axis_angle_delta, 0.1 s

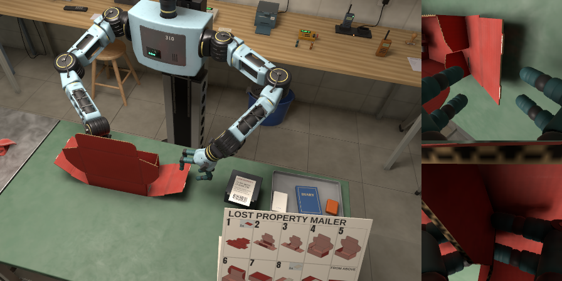R 541 -99 826, 16 -7 -99, -13 99 -9, 0, tips 19 -8 107, 19 6 107, -19 6 104, -19 -8 105. L 487 265 932, 7 -55 -83, -11 82 -56, 57, tips 19 37 119, 19 -37 119, -19 -36 119, -19 37 119. Base. Camera 1155 529 1882, -65 -19 -74, -33 94 5

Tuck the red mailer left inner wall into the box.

right position: -0.1 -0.1 -0.9; rotation: -0.61 0.79 0.01 1.1; gripper: 0.0; thumb: 0.0 1.0 -0.8; index: 0.0 -1.4 -1.4; middle: 0.0 -1.4 -1.0; ring: 0.0 1.6 -1.1
left position: -0.3 2.6 -2.5; rotation: -1.00 0.10 0.00 0.8; gripper: 5.7; thumb: 0.0 0.0 0.0; index: 0.0 0.0 0.0; middle: 0.0 0.0 0.0; ring: 0.0 0.0 0.0
